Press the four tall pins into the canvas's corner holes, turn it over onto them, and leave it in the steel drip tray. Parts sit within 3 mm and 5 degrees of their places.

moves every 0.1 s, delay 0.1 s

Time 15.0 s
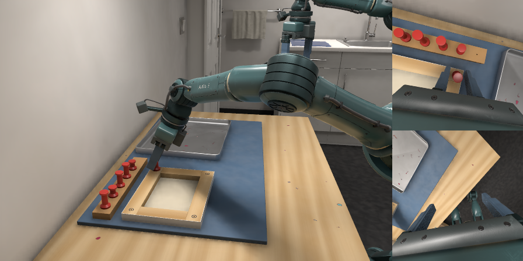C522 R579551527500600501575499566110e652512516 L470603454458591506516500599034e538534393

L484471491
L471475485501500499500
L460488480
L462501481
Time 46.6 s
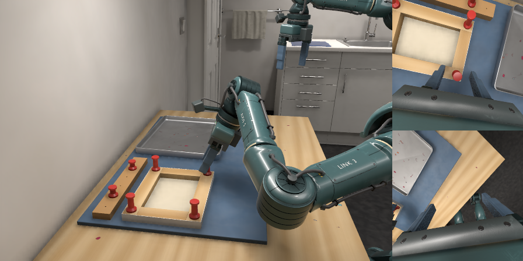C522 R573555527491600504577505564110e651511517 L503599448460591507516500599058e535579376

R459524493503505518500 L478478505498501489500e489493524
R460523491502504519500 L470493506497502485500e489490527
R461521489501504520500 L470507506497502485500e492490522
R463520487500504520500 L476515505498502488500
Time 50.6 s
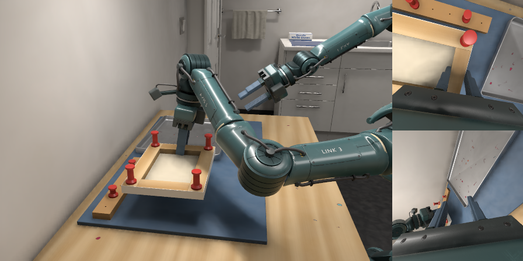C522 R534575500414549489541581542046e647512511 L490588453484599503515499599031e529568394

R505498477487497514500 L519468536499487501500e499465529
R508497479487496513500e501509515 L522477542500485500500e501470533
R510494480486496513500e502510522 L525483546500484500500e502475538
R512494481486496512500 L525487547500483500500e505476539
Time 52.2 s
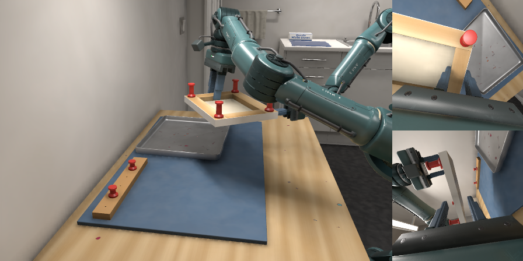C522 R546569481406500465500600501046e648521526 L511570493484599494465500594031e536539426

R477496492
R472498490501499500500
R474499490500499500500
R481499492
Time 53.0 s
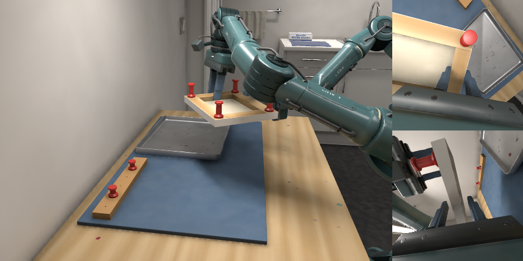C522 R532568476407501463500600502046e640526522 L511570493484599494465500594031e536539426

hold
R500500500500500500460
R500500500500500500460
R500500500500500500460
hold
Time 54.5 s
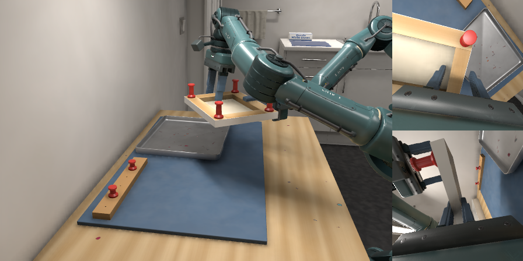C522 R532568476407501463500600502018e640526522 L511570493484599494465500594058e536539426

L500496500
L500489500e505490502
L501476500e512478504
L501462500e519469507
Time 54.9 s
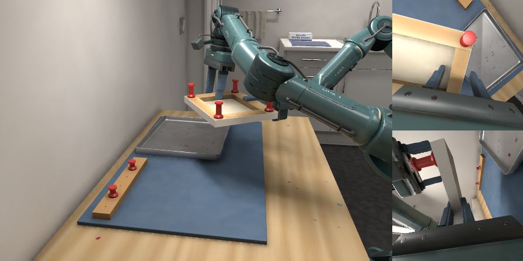C522 R532568476407501463500600502018e640526522 L511567493485599494465500594058e538535427

R501498500496500499500 L503452498e523467511
R501499500491500497500 L505449496e525469512
R500500500481500493500 L511452490e524471504
R500499500469500488500 L519456483e519472490
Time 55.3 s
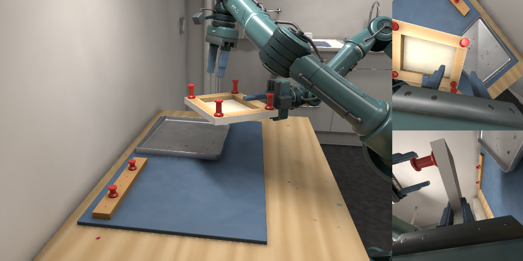C522 R532568476407501462504600493018e640529524 L513547492484599494465500594058e548522431

R500499500460500485500 L527464475e514475476
R500499500456500483500 L531473471e512477467
R500500500455500482500 L528482473e511482469
R500498500454500482500 L520488481e509487478
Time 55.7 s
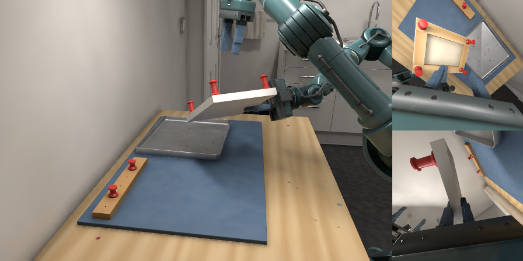C522 R532568476407501462525576440018e641540534 L524534481484599494465500594058e554512419

R501499500455500483500 L512494490e506493488
R500499500455501483500 L505498496
R500500500455500482500
R500500500455500482500
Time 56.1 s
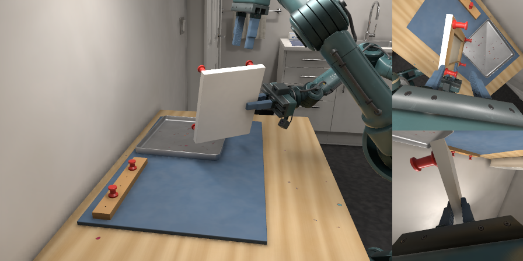C522 R532568476407501463537516408018e642552540 L528531478484599494465500594058e555511416

R500499501455500483500
R501499499455500483500
R500499500455500482500
R500499500454500482500
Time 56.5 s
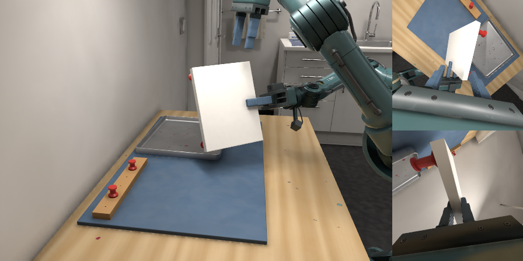C522 R532568476407501462532447421018e642563543 L528531477485599494465500594058e555511416

R500500500460501485500
R500500500470501489500
R497500504481502493500
R491500512489505497500
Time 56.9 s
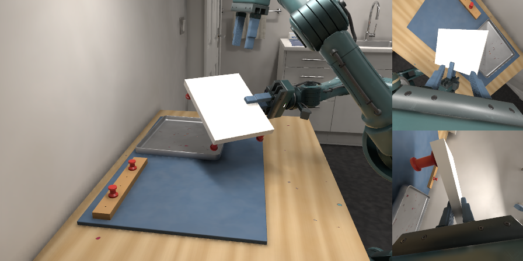C522 R532568476407500463516410460018e642571543 L528531478485599494465500594058e555511416

R484501521492509499500
R478502529491512499500
R475503534490514499500
R474503536490515499500
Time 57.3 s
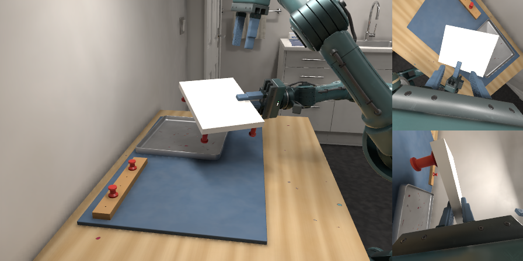C522 R524569486403499476508405471018e639577540 L528531478484599494465500594058e555511416

R474503535489515499500
R475503535489515499500
R475504535489515498500e486505484
R475504535490515498500
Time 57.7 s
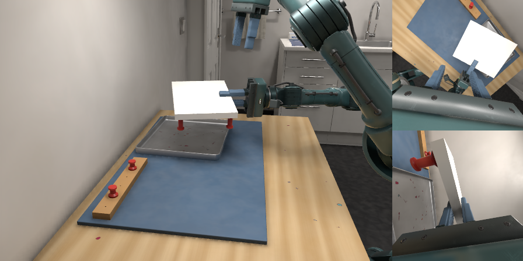C522 R515570499400499496502401483018e635582536 L528531477484599494465500594058e555511416

R477510532490514497500
R480522529491512494500
R486528521493509492500
R494526510496505492500
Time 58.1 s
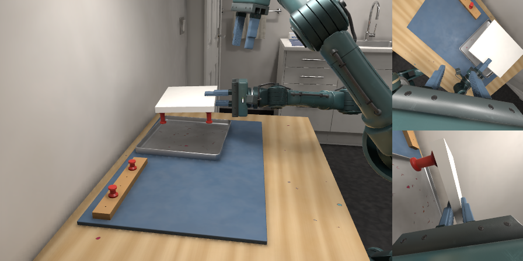C522 R504577514402508517492400500018e629582527 L528531477484599494465500594058e555511416

R499518502498501495500
R500510499
R500505500500500500500
hold
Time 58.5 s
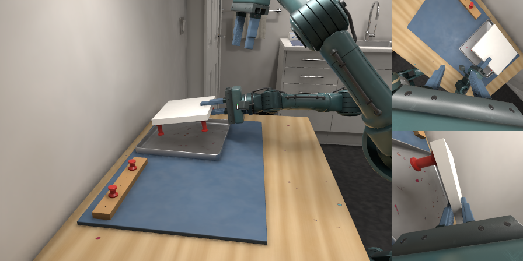C522 R503584515403515519486401503018e628583526 L528531478484599494465500594058e555511416

hold
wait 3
R500498500
hold
hold
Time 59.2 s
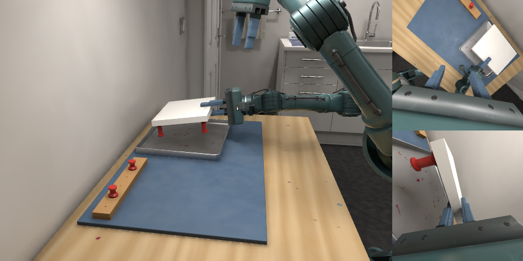C522 R503584515403515519486401503018e628583526 L528531478485599494465500594058e555511416

hold
R501507499
R501515499
R500521500
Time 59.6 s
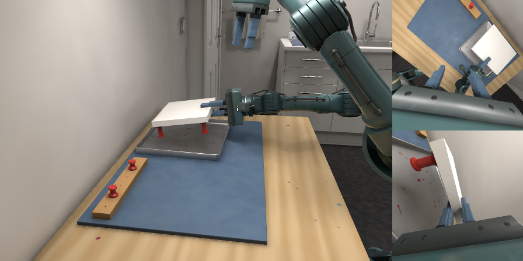C522 R503587515403515519486401503018e629585526 L528531477485599494465500594058e555511416

R500520501
R500515500
R500509500
R500504499
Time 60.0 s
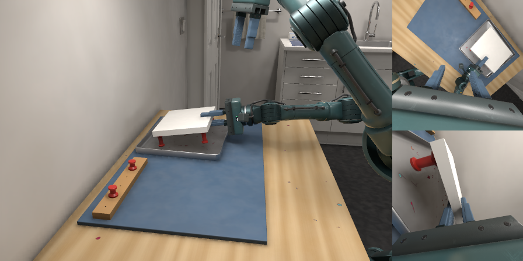C522 R503593515403514519486401502018e629589525 L528531478485599494465500594058e555511416

hold
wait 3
R500501500
R500502500
hold
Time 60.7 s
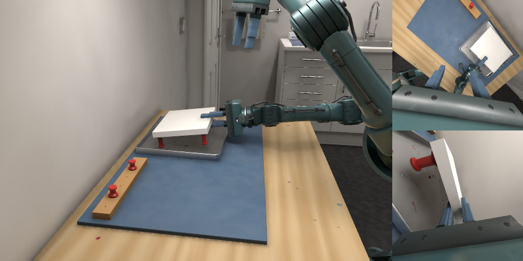C522 R503594515403513519487401502018e629590524 L528531477484599494465500594058e555511416

hold
hold
R500501501499500499540
R500501501499500499540
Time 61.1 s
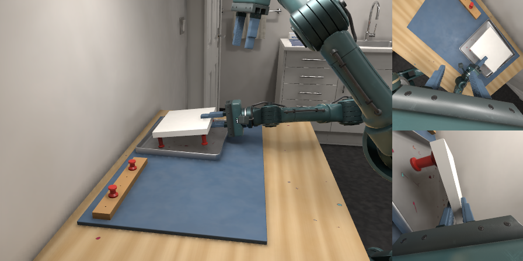C522 R503594515403513519487401502022e629590524 L528531477484599494465500594058e555511416

R500500500499500499540
R500499500499500500539
hold
R499500500
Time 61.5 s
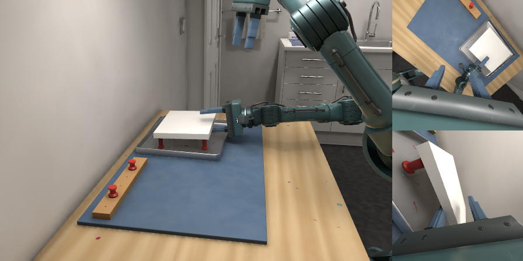C522 R504594515403514519486401503058e629590524 L528531477484599494465500594058e555511416

hold
hold
R500501500500500498500
R500503500499500495500
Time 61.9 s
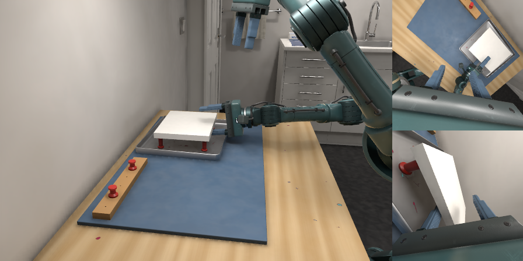C522 R503595515403515519485401503070e629590524 L528531478484599494465500594058e555511416

R498505500498500491500
R496508500497500486500
R501506499498500486500
R511501497498499489500e502481509
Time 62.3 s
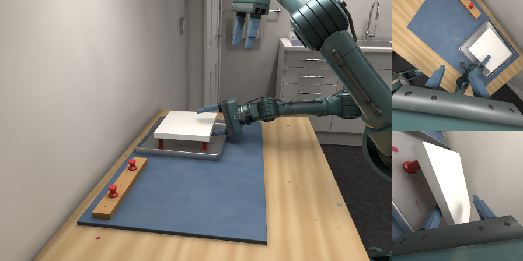C522 R502597515406529519472404506070e627584524 L528531477484599494465500594058e555511416

R523494496499500493500
R531484495
R530474494500500499500
R523464496
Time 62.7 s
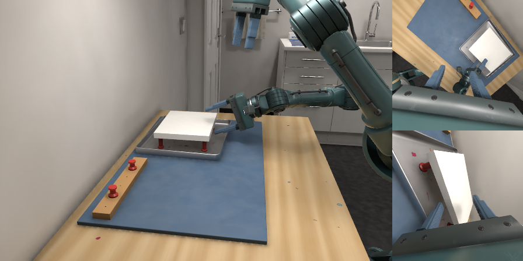C522 R514591513409537518464407507070e632577533 L528531478485599494465500594058e555511416

R515463497
R509472498
R504484498
R501494500
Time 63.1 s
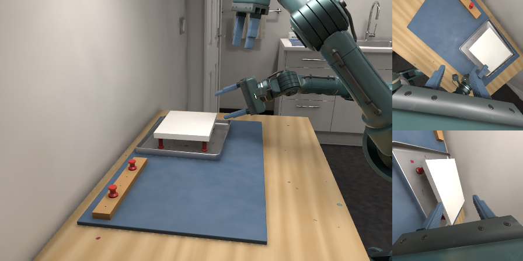C522 R518579512409537518464407507070e634571536 L528531477485599494465500594058e555511416

hold
R500500500
hold
hold
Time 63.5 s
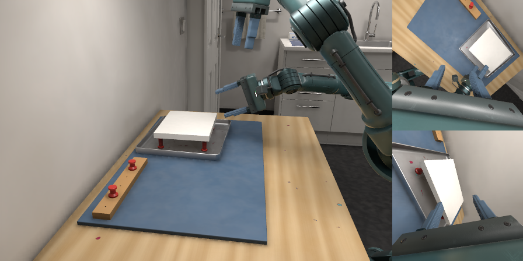C522 R518579512409537518464407507070e634571536 L528531477484599494465500594058e555511416

hold
hold
hold
hold
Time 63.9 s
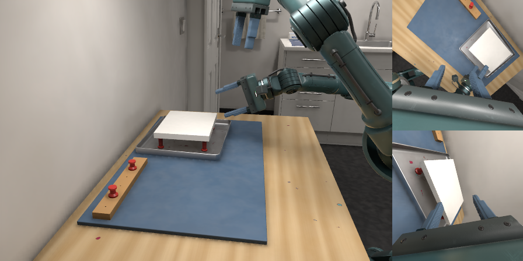C522 R518579512409537518464407507070e634571536 L528531477484599494465500594058e555511416

done
